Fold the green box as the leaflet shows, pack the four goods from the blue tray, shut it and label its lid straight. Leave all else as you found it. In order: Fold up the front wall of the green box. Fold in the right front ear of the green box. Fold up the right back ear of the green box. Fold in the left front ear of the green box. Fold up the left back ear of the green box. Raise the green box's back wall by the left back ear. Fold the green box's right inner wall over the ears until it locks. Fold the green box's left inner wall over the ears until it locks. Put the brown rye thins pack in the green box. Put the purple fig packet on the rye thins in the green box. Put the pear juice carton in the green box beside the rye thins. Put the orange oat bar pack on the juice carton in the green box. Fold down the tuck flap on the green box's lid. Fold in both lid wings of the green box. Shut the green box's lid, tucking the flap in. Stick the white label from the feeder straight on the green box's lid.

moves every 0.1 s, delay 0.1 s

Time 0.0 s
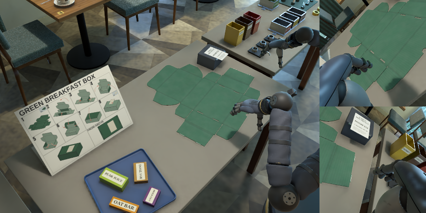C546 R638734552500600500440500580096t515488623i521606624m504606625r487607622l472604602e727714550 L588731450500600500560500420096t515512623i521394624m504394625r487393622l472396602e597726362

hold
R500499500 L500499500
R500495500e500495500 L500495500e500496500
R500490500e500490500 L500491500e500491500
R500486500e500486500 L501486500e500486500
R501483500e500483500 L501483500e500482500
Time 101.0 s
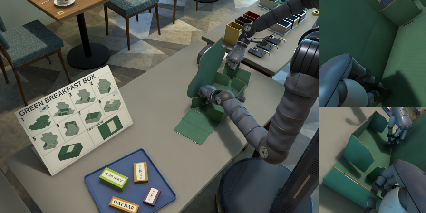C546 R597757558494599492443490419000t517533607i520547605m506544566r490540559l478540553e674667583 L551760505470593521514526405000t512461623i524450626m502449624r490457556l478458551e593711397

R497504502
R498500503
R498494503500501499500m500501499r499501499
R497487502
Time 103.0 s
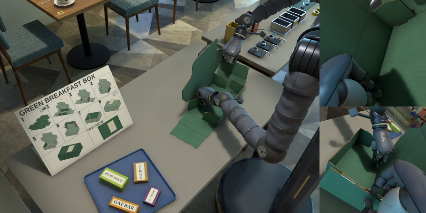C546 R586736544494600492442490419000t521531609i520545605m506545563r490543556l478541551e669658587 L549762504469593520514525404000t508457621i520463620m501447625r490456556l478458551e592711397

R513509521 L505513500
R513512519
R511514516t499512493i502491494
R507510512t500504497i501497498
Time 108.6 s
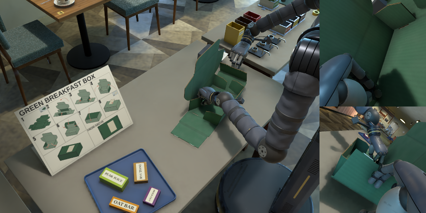C546 R596746552475591466447458427050t515514624i523579626m506579625r490540566l479539559e680667582 L550762505470593520513525404000t508457621i520464620m503446626r490456556l478458551e592711398

R483492478
R483495478m500499500
R483499477501500499500
R483503478i501502500
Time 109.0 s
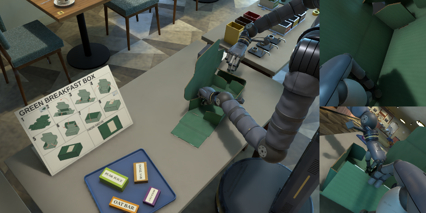C546 R589743543475591466447458427050t515514624i523578626m506580625r490540566l479539559e677667583 L550762505470593520513525404000t508457621i520464620m503446626r490456556l478458551e592711398

R484509480501500499500
R486516482t500502500i500498500m500498500
R488521485504500497500t500506500i500495500m500495500
R492527488508500494500t499506500i500495500m500495500
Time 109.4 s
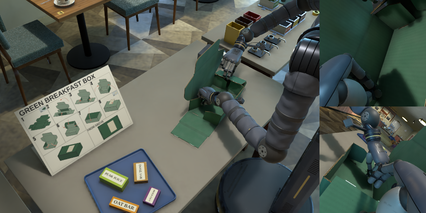C546 R583745535477592467446460426054t516510624i524580626m506579625r490540566l479539559e670670582 L550762505470593520513525404000t508457622i520464620m503446626r490456556l478458551e592710398

R494532490508499494500i500494500m500495500
R497533492504499497500i500494500m500495500
R494499501497500501500i500504500m500505500 L495503502500500499500 B500500500
Rt499515500 L496503500
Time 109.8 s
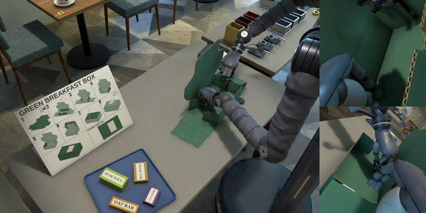C546 R583751534486597482442477422053t515504624i524572626m506572625r490540566l479539559e662666583 L551763504470593520513525404000t507457621i519464620m503446626r490456556l478458551e592710398

Rt499508500
hold
hold
hold
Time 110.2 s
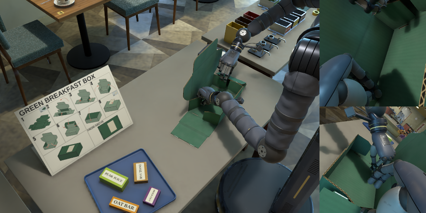C546 R581747534484596478443472423045t514518624i524578626m506579625r490540566l479539559e664666584 L550762504469593520513525404000t508456621i519464620m503446626r490456557l478458551e592711397

R499501501500500500500t501500500
hold
Rt500498500
Rt500497500
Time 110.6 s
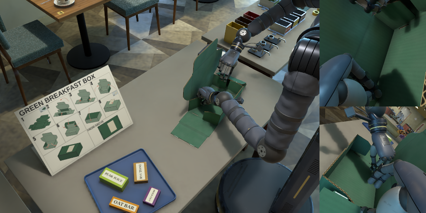C546 R581747534484596478443472423044t515519624i524578626m506579625r490540566l479539559e664666584 L550762505469593520513525404000t508456621i519464620m503446626r490456556l478458551e592710397

hold
Rt500497500
hold
hold
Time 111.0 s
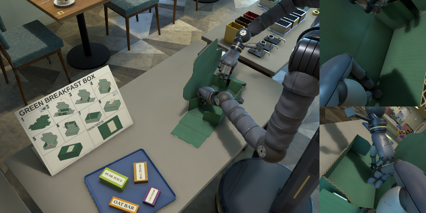C546 R581747534484596478443472423047t515517624i524578626m506579625r490540566l479539559e664666584 L550762505469593520513525404000t508456621i519464620m503446626r490456556l478458551e592710397

hold
Rt500499500
R501498502499500501500t500503500i499498500m500499500
R504495504497500503500t501509499i499495499m500496499r500500498l500500499
R506492506495499504500t501514498i499493499m500493499r500500497l500500497
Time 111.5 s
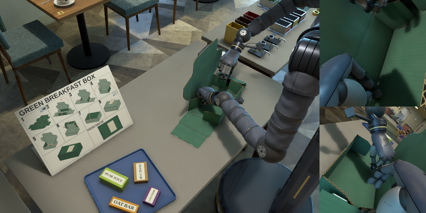C546 R581747534483596478443472423048t515515624i524578626m506579625r490540566l479539559e665666584 L550762505469593520513525404000t508456621i519464620m503446626r490456556l478458551e592710397

R506491507494499504500t500499500i500501500m500499500r499500500l500500501
R506491507496499503500t500494501m500502501
R506492506497499502500t499490501r500500502l500500502
R505492506t500493500
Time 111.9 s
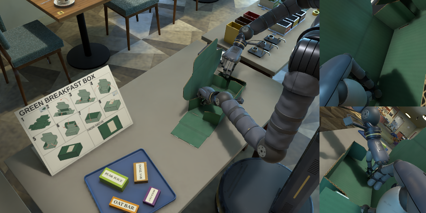C546 R584743537478593471445463425040t515520624i523576625m506575625r490540565l479539559e671667583 L550762505469593520513525404000t508456621i519464620m503446626r490456556l478458551e592710397

R505491507
R506490508t500505500i500495500m500495500
R508490509t500512500
R509489511i500495500m500495500
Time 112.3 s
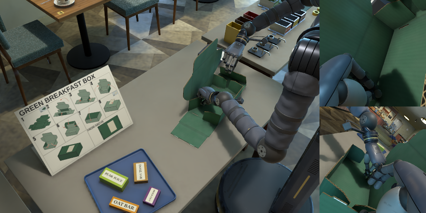C546 R586739540478592469446462425046t515515624i523576625m506576626r490540566l479539560e674664584 L550762505469593520513525404000t508456621i519464620m503446626r490456556l478458551e592710397

R510489513t500504500i500495500m500495500
R513492518t500503500i500495500m500495500
R517497524501500499500t501503499i500498499m500497499r500500499l500500499
R520502528t500502500i500498500m500499500r499500500l500499500
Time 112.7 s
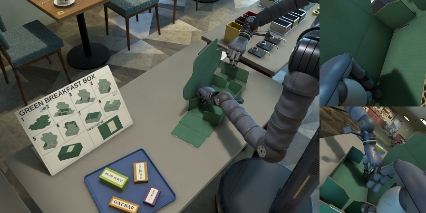C546 R590735545477592469446462425030t515524624i523570625m506570626r490540566l479539560e680660585 L550762505469593520513525404000t508456621i519464620m503446626r490456556l478458551e592710397

R520504528501500499500t501504499i500498499m500497499l500500499
R519504527501500499500t500499500i500499500m500500501l501500500
R518504526501500499500t500504500i500499500m500498500
R513503520501500499500t500498501i500501501m500501500r501500500
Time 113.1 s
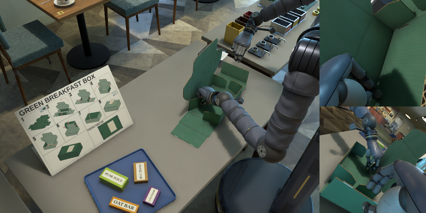C546 R600735558479593471446464424023t515528624i523567625m506566625r489540566l479539559e686657585 L550762505469593520513525404000t508456621i519464620m503446626r490456556l478458551e592710397

R506501509501500499500
hold
Lt508478489i499503498m502517490
hold
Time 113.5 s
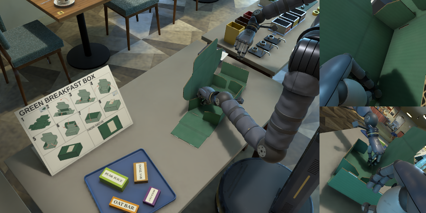C546 R603736563479594472445465424025t515527624i523568626m506567625r490540566l479539559e687656585 L550762505469593520513525404000t508456621i519464620m503446626r490456556l478458551e592710397

hold
hold
hold
R497511497498500501500t500505500i500495500m500496500
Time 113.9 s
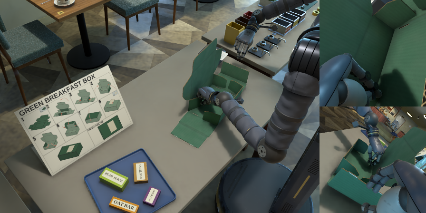C546 R603736563480594472445465424026t515526625i523568626m506567625r490540566l479539559e687656585 L549762504469593520513525404000t509456621i520464619m506446626r490456556l478458551e592710397

R495522494496500502500t500506500i500494500
R494528493495500503500m500496500
R494528495494500504500t500503499i500498499m500499500
R496529497493500506500t500508498i500496499m500496499r500501498l500500499
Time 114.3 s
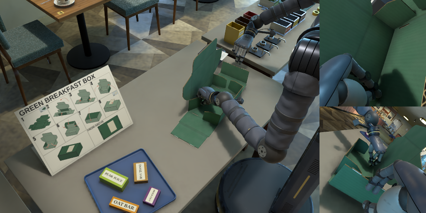C546 R602743561477592467446460426016t515531625i523562626m506563625r490540566l479539559e684662584 L549762504469593520513525404000t509456621i520464619m506446626r490456556l478458551e592710397

R498529499492500507500t500502500i500498500m500499500r499500500l499500500 Lt508478490i499502499m498518490
R499529499491500507500t500506498i500496499m500497499r500500499l500500499
R498528498491500506500t500496501i500502501m500500501r500500501l500500501
R497524495492500505500
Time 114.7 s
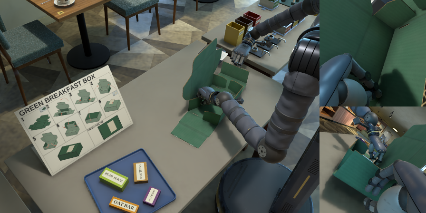C546 R600755559469584457451446431009t515536624i523559625m506561625r490540565l478539559e677675578 L549762504469593520513525404000t509456621i520464620m507446626r490456556l478458551e592710397

R495517493494500505500t500491502i500507501m500505501
R494506492495500504500t500485501i500513500m500513500 Lt509478489
R493496492495500503500t500482500i500517500m500519500
R493490492495500503500m500519500
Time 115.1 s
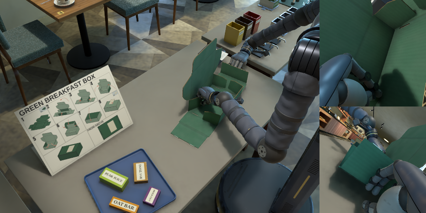C546 R598762556463577448455436437022t515528625i523566626m506564625r490540566l479539560e669684572 L549762505469593520513525404000t509456622i520463620m507446626r490456556l478458551e592710397

R493488491495500503500i500510500m500515500
R493488490496500503500i500506500m500511500
R493488490497500502500i500501500
R492489489498500501500m500504500 Lm497519489
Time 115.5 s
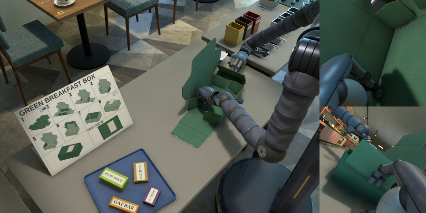C546 R596757553459571443459430442052t515515624i523580626m506583625r490540566l479539560e670684572 L549762505469593520513525404000t510456621i520463620m507445627r490456556l478458551e592710397

R491490488m500501500
R491492488m500500501
R490493487m500496501
R489494486m500494501 Lt510478490
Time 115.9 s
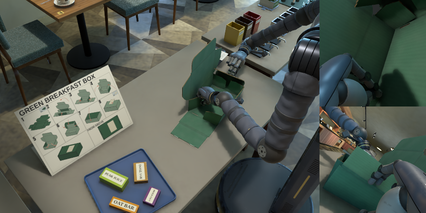C546 R592753548458570442459428443052t515514624i523577626m506586625r490540566l479539560e671683573 L549762504469593520513525404000t510456621i520463620m508445627r490456556l478458551e592710397

R490496486501500499500i501503500m500495500
R490497486502500499500
R490497486502500499500m500498500
R489497485503500498500i500499500
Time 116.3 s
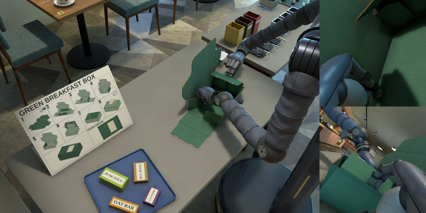C546 R588751542459571443459429442051t515514624i524580626m506580625r490540566l479539560e672683573 L549762504469593520513525404000t510456622i520463620m508446627r490456556l478458551e592710397

R489497485504500496500
R490498487508500494500 Lt511477489m497520488
R491500489512500491500
R493500490514500490500
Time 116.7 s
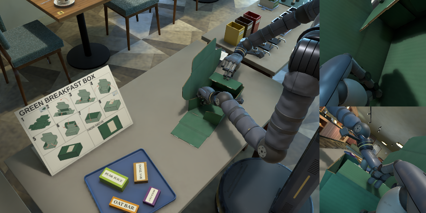C546 R583749535463577448455436438050t515514624i524579626m506579625r490540566l479539560e671681575 L549762504469593520513525404000t510456622i520463620m507445627r490456556l478458551e592710397

R494500491512500492500
R496500496507500496500
hold
hold
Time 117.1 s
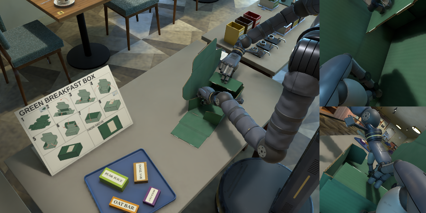C546 R581750532472588461449453428051t515513624i524579626m506579625r490540566l479539560e668675579 L549762505469593521513526404000t510456622i520463620m506445627r490456556l478458551e592710397

Rm500501500
R499501500501500499500i500495500m501500500
R498503498505500496500t500505500i500498500m500498500e491490505
R497506496509500493500t500508499i499497499m500496499r500500498l500500498
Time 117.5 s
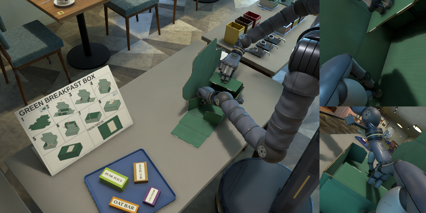C546 R581750533473589463448454428050t515513624i524577626m507579625r490540566l479539560e668675579 L549762504469593520513525404000t510456622i520463620m506445627r490456556l478458551e592710397

R498509497511500492500r500500497
R499510498511500493500t500507499i499496499m500495499l501500497
R500509500507500495500i500496500r500500497
R501508502504500498500i500496500m500495500r500501498l500501498
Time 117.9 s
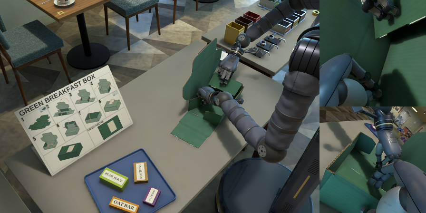C546 R581754532483596477444471422041t515520624i523575625m506576625r490540563l479539557e661668582 L549762504469593520513525404000t510456622i520463620m506445627r490456556l478458551e592710397

R502507503503500500500t500503500i500496500
R502504503503500502500t500504500
R502503503502500503500i500496500m500496500
R502503503502500503500t500503500
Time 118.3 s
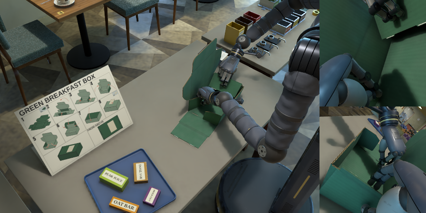C546 R581756533482597481444474421035t515524623i523574625m506574625r490541561l478540556e660668582 L549762504469593521513526404000t510456622i520463620m506445627r490456556l478458551e592710397

R502502503t500503500i500495500m500495499
R501501502501500501500
Lt512477489
hold
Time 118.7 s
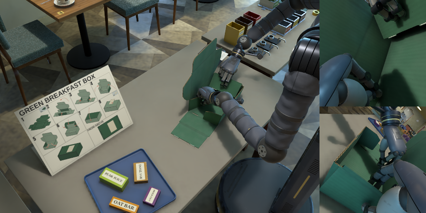C546 R582756533480596483445474420031t516526624i524573626m507573625r490541561l478540555e661668582 L549762505469593520513525404000t510456622i520463620m506445627r490456556l478458551e592710398

R500500501 L500500501500500500500
hold
Rt500504499i500495499m500496499
hold
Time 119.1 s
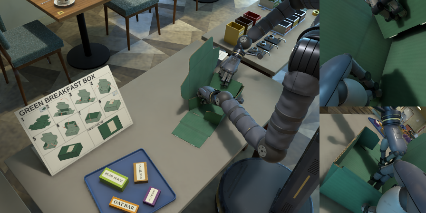C546 R582756533480596483445474420031t515525624i524572626m507571625r490541561l478540555e662668582 L549762505468593521513526404000t510455621i520463620m506445627r490456556l478458551e592710398

hold
Rt500505499r500500499 L501504499t511480491i499503499m499520489
R500501500t500507499i499495499m499496499l501500499 L501505499499500499500t511483493i499501499m499518490
R501502501500500501500t500508498r499501498 Lt511486494m499517490
R501502501501500502500t501509498i499494499m500495499l500501498 Lt512487495i500502499m500516491
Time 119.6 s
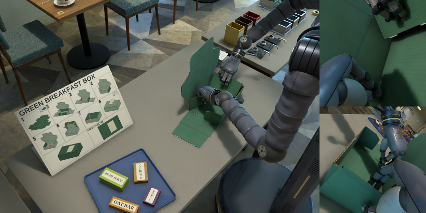C546 R582756533479596483445474420030t515526624i524571625m506571625r490541561l479540555e662668582 L550762505469593521513525404000t510455622i520462621m505445627r490457556l478458550e592710398

R501503502502500503500t501510498i499493499m500494499r500501498 Lt511488496i500501500
R501503502502500503500t501510498i499492499r500501498l500501498 Lt511489496m500515492
R502504502502500502500t501511497i499491498m500493498r500501498 Li500499500m502513493
R502505502502500502500 Lt511490497m501514493
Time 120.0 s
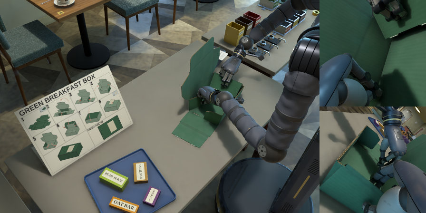C546 R582756534476596485446474420027t515529623i523571626m506571625r490542558l478541553e663669582 L550762505469593520513525404000t511456622i521461621m507445627r490457556l478458550e592710398

R502506502503500502500 Lm497515492
R502508503t501509498i499490498m499492498r500500498l500500499 Lt510491497
R502510503502500501500 Lm501514492
R502511503503500501500 Lm504512494
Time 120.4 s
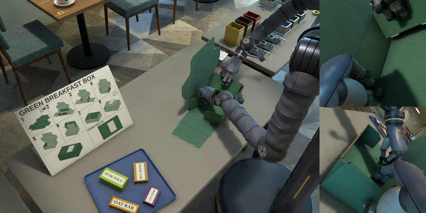C546 R582757534473595488447474419025t515530622i523571625m506571625r490543557l478542552e665669582 L550762505469593520513525404000t511455622i521461621m500446627r490456556l478458550e592710398

R502511503 Lt510492497
Lt509492497m500514492
hold
hold
R502510504t502517495i499485497m500487496r500500501
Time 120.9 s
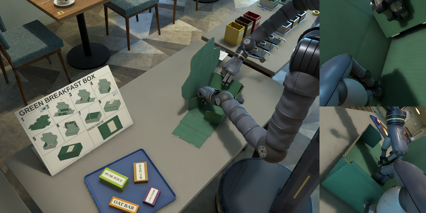C546 R583757534471595489448475419025t515531622i523572625m506570625r490543556l478542551e665670582 L550762504469593520512525404000t511455622i521460621m503445627r490456556l478458550e592710398

R502511504t502519494m500486495
R502512504500501495500t502519493i499484496l501500501
R501513503500501492500t502519493m499485495 Lt508492497m503513493
R500515503501501490500t503520493i498483496
